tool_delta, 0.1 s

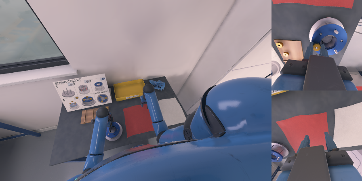R 86 759 396, -1 100 0, 97 1 24, 54. L -207 796 240, -2 100 0, 8 0 -100, 26. Base. Camera 876, 0 81 58, 100 0 0

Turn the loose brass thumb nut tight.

R500500500 L500500500500500497493 B500500500
